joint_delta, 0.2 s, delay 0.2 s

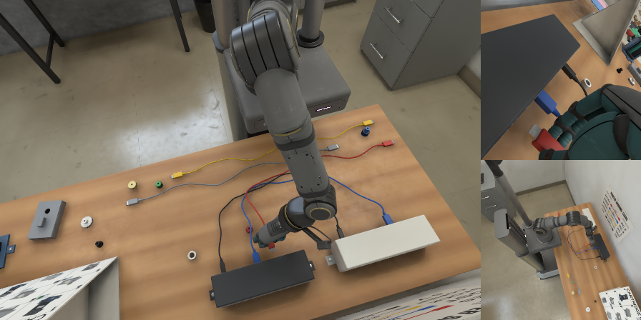R joints 25 56 24 105 96 -56 -30, 449 -123 56, 0 0 -100, 0 -100 0, 12, tips 13 27 104, 17 51 105, 4 52 105. Torso joints 584. Base. Camera 591 -180 769, -49 5 -87, 25 96 -8

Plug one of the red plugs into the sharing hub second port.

R496515497483499500497488t502517494i500489496m500494497 B500500500
